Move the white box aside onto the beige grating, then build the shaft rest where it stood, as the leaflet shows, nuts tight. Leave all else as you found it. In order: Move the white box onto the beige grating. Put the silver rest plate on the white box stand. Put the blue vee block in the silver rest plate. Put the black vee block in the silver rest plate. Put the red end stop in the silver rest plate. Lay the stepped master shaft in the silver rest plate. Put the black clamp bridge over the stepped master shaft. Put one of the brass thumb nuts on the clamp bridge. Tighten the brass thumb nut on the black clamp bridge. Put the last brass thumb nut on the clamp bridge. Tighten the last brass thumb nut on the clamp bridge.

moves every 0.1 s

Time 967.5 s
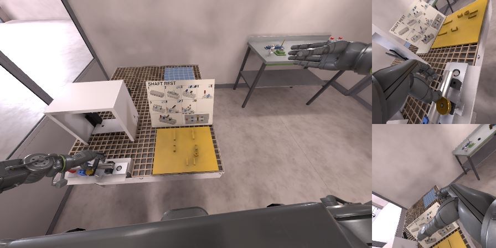C552 R573539343410521539544524587080t513490603i518589604m503590605r489590602l476588586e621579255 L395644303500600500446500416029t513477604i520436605m505435605r492466556l482467550e368543239

L498500483t507505501
L492500485t503506501
L488501489t500509501
L486501494t497511501
L485501500t494512501
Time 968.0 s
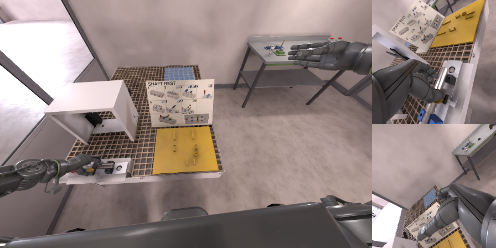C552 R573539343410521539544524587080t513490603i518589604m503590605r489590602l476588586e620579256 L392644299500600500446500416033t521482604i520436605m505435605r492466556l482467550e368544234

L486501505t493511501
L488500510t491508500
L494500514t490503500
L500500515t490498500
L507500514t492494500
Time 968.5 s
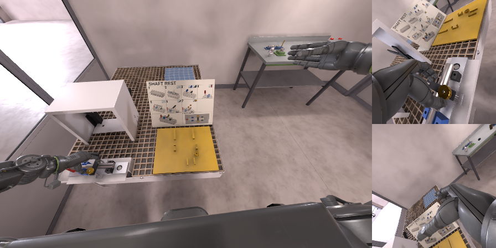C552 R573539343411521539544524587080t513490603i518589604m503590605r489590602l476588586e621579256 L390645303500600500446500416048t511497604i520436605m505435605r492466556l482467550e368546236

L512499510t495490500
L516499505t499488500
L516499498t503487500
L515499492t508488500
L511499486t511492500
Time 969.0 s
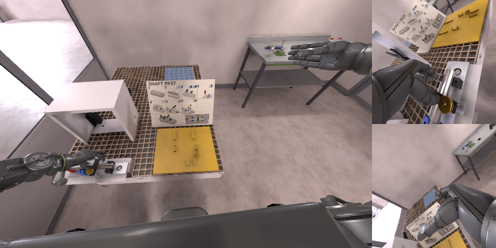C552 R573539343411521539544524587080t513490603i518589604m503590605r489590602l476588586e621579255 L395645304500600500446500416032t504480603i520436605m505435605r492466556l482467550e369544239

L506499483t512497501
L499500482t511503501
L492501484t508507501
L488501488t505509501
L485501493t501512502
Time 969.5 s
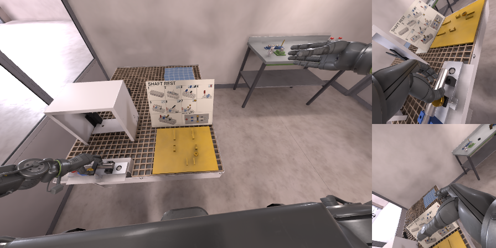C552 R573539343410521539544524587080t513490603i518589604m503590605r489590602l476588586e620579256 L393644299500600500446500416029t520477603i520436605m505435605r492466556l482467550e368544235

L485501499t497513502
L486501505t495512502
L489501510t493509501e499510500
L494500514t492504500e499511503
L500500514500501500500t491499500
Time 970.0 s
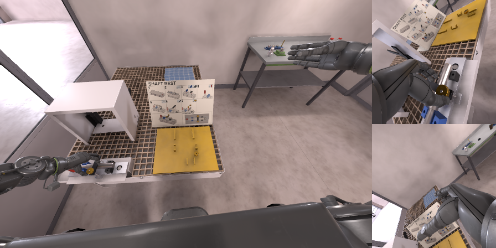C552 R573539343411521539544524587080t513490603i518589604m503590605r489590602l476588586e621579256 L390645302500600500446500416049t518497605i520436605m505435605r492466556l482467550e368547234

L506500513t490494499
L511500510t492489499
L515499506t496486499
L517499500t501485500
L516499493t506486500
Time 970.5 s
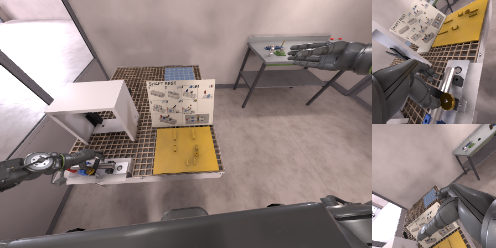C552 R573539343411521539544524587080t513490603i518589604m503590605r489590602l476588586e622579256 L394645305500600500445500416039t502488603i520436605m505435605r492466556l482467550e369548237

L512499487t510489501
L506499482t511494501
L499499481t511500501
L493500483t509505502
L488501488t506509502
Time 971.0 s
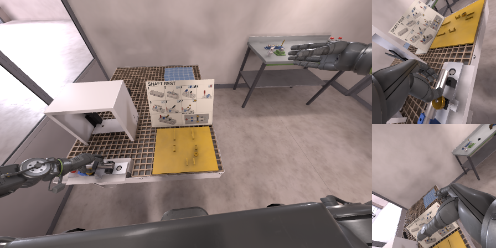C552 R573539343410521539544524587080t513490603i518589604m503590605r489590602l476588586e620579256 L394645300500600500445500416025t517473603i520436605m505435605r492466556l482467550e368545234

L485501493t502513502
L484501499t498515502
L484501505t495516502
L487501511t494513501
L492501515t490507500
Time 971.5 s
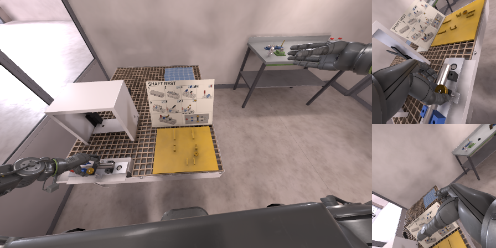C552 R573539343410521539544524587080t513490603i518589604m503590605r489590602l476588586e621579256 L390645301500600500446500416046t521494605i520436605m505435605r492466556l482467550e368547232

L500500517e499517502
Re500500499 L507500516t490496500e499518499
L513499512t492491499
L517499505t495487500
L518499498t500485500
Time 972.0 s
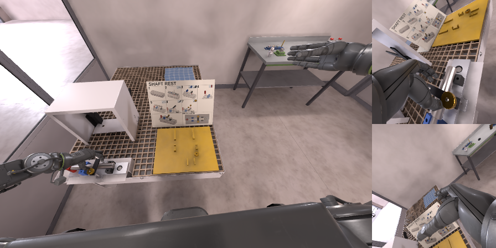C552 R573539343411521539544524587080t513490603i518589604m503590605r489590602l476588586e622579256 L393646306500600500445500416045t503493603i520436605m505435605r492466556l482467550e368553232

L517499491t505487500
L513499486t509490500
L507499481t511495500
L499499480t510500501
L491500482t508504501
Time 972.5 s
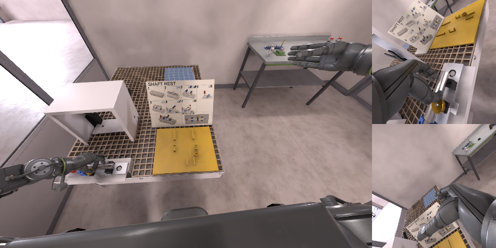C552 R573539343410521539544524587080t513490603i518589604m503590605r489590602l476588586e621580256 L396645300500600500445500416030t514478603i520436605m505435605r492466556l482467550e368548233

L486500487t504505501
L482500493t501508502
L483500495t498507501
L485501493t495507501
L489501492t493505500
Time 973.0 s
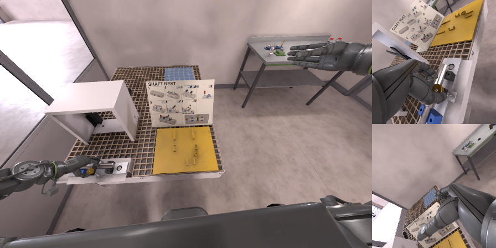C552 R573539343410521539544524587080t513490603i518589604m503590605r489590602l476588586e621579256 L390645298500600500446500416038t516487605i520436605m505435605r492466556l482467550e368548230

L493501493t494503500
L497500495t498500500
Lt499498500
hold
hold
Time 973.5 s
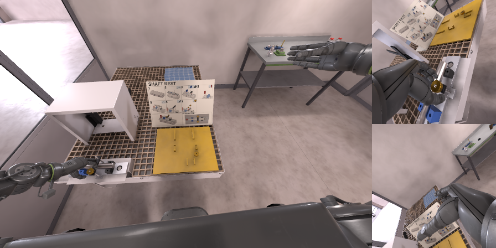C552 R573539343411521539544524587080t513490603i518589604m503590605r489590602l476588586e621579256 L389646296500600500446500416038t512486605i520436605m505435605r492466556l482467550e368547229

L502499503
L503498507
L501498512500499500500
L499499515
L499499517
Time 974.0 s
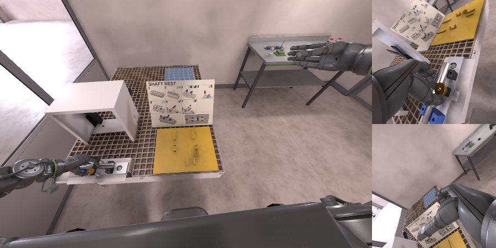C552 R573539343411521539544524587080t513490603i518589604m503590605r489590602l476588586e621579256 L389645300500600500446500416042t513490605i520436605m505435605r492466556l482467550e368549230

L501499518
L506499517t500495500
L512499514t501492500
L516499508t503491499
L519499501t505491499
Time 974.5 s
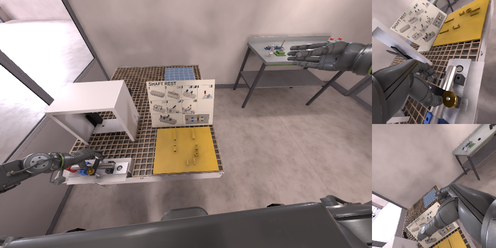C552 R573539343411521539544524587080t513490603i518589604m503590605r489590602l476588586e621579256 L392645306500600500446500416039t508487604i520436605m505435605r492466556l482467550e368555231

L518499493t506492499
L516499487t507496500
L509499483
L502500482t503502501
L494500483t499504501
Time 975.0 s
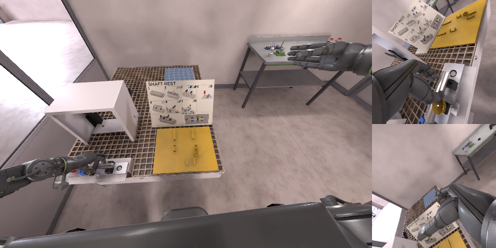C552 R573539343410521539544524587080t513490603i518589604m503590605r489590602l476588586e621580256 L396645301500600500446500416033t516481604i520436605m505435605r492466556l482467550e368551232

L488500486t498504501
L484500491t496505500
L483500497t496505500
L483500504t494506500
L485499510t492504500
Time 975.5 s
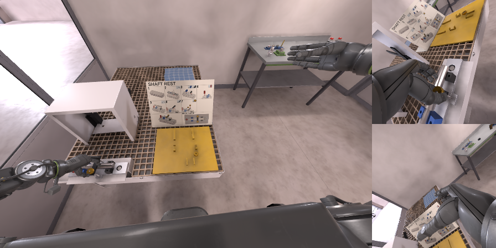C552 R573539343410521539544524587080t513490603i518589604m503590605r489590602l476588586e620579256 L390645299500600500446500416041t517489605i520436605m505435605r492466556l482467550e367549230

L490500515t490501500
L497500518
L505500517t496494499
L512499513t499494500
L516499506t501495500
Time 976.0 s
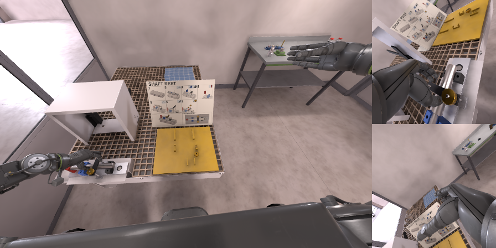C552 R573539343411521539544524587080t513490603i518589604m503590605r489590602l476588586e621579256 L391646305500600500446500416039t506487604i520436605m505435605r492466556l482467550e368554230

L518499500t503496500
L516499494t505498500
L513499488t507499500
L507499484t507501501
L501500481t506504501
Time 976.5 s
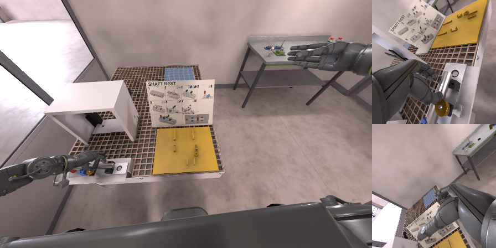C552 R573539343411521539544524587080t513490603i518589604m503590605r489590602l476588586e621579255 L396645302500600500446500416033t513481604i520436605m505435605r492466556l482467550e368553230

L495500482t505506501
L489500484t502507501
L484500490t500508501
L482500495t498506500
L484501495t497504500
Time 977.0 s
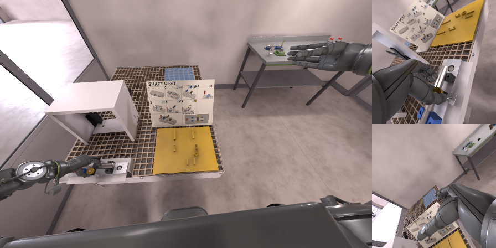C552 R573539343410521539544524587080t513490603i518589604m503590605r489590602l476588586e621579256 L391645298500600500446500416041t517489605i520436605m505435605r492466556l482467550e368549229

L488501492500499500500t496501500
L493501491500492500500t497499500
L495500493500484501500t498497500
L498499496500478500500
L501499498500475500500
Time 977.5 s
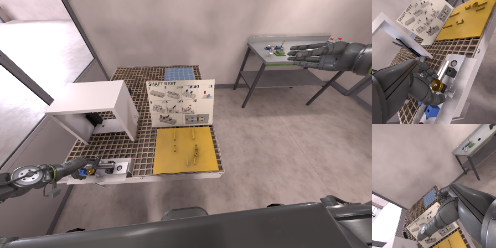C552 R573539343411521539544524587080t513490603i518589604m503590605r489590602l476588586e621579256 L388646296500600500462500408039t512487605i520436605m505435605r492466556l482467550e368545230

L503499500501475499500
L503500500500479500500t500499500
L502500500500487500500
hold
hold
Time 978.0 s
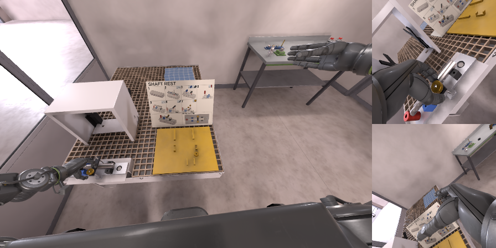C552 R573539343411521539544524587080t513490603i518589604m503590605r489590602l476588586e621579255 L389646296500600500483500401038t513486605i520436605m505435605r492466556l482467550e370537241

hold
hold
L500500499500507500500
L500499499500514500500
L499499499500520500500
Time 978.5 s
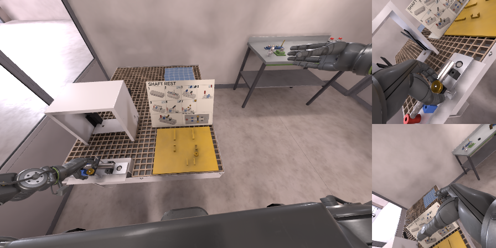C552 R573539343410521539544524587080t513490603i518589604m503590605r489590602l476588586e621579256 L389646296500600500475500403038t513486605i520436605m505435605r492466556l482467550e370538239

L498500498500522500500
L499501498500523500500
L501501499500523500500
L503499503500518500500
L504498507
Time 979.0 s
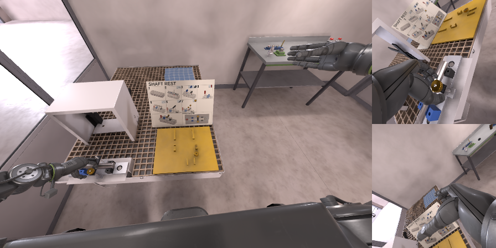C552 R573539343411521539544524587080t513490603i518589604m503590605r489590602l476588586e621579256 L389646297500600500448500415038t513486605i520436605m505435605r492466556l482467550e368548228

L502498511
L498499515
L498499516
L500499518
L505499517t500496499
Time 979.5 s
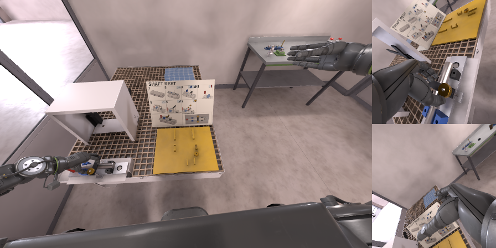C552 R573539343411521539544524587080t513490603i518589604m503590605r489590602l476588586e621579256 L389646303500600499446499416044t512492605i520436605m505435605r492466556l482467550e368553229

L511499515t501494499
L516499510t502491499
L519499503t504492500
L519499495t506492500
L516499488t506496500
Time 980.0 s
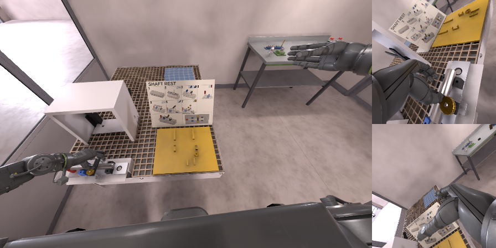C552 R573539343411521539544524587080t513490603i518589604m503590605r489590602l476588586e621579255 L394646305500600499446499416034t512482604i520436605m505435605r492466556l482467550e368556229

L509499483t504501500
L503500481t502504501
L496499483t499505501
L490500485t498507501
L485500490t497508501
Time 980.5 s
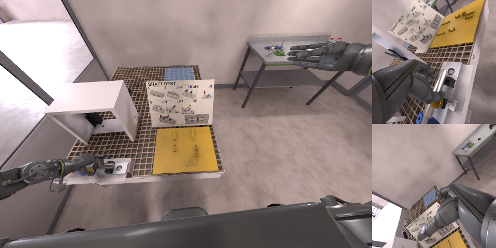C552 R573539343410521539544524587080t513490603i518589604m503590605r489590602l476588586e621579256 L394645299500600500446500416032t516481604i520436605m505435605r492466556l482467550e367551229

L482500495t496508500
L482501494t494510501
L483502491t491514501
L485502490501495500500t487517501
L487502492500489500500t485522501
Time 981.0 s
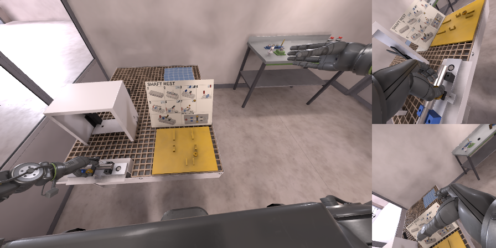C552 R572540343410521539544524587080t513490603i518589604m503590605r489590602l476588586e619579255 L389645297500600500449500414023t522471602i520436605m505435605r492466556l482467550e366549227

L488502495500483501500t483526501
L490501496500480501500t481530501
L497501499501480499500t489516499e504470535
L504499501501480499500t503496500
L506500502501481499500t507489501
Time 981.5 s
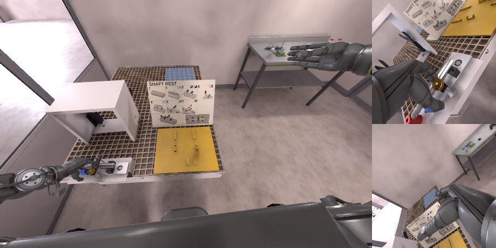C552 R573539343411521539544524587080t513490603i518589604m503590605r489590602l476588586e622580256 L389646296500600500474500403047t508495604i520436605m505435605r492466556l482467550e370539237

L505500500500486500500t507489501
hold
hold
hold
hold
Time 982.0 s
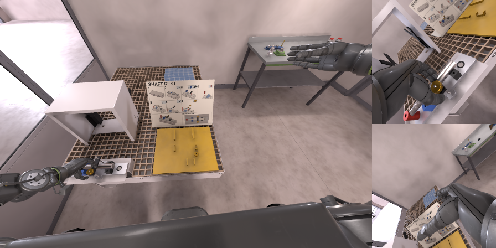C552 R573539343411521539544524587080t513490603i518589604m503590605r489590602l476588586e621580256 L389646296500600500483500401038t513486605i520436605m505435605r492466556l482467550e370536243

hold
hold
L501499499500506500500
L500499499500512500500
L499499499500516500500
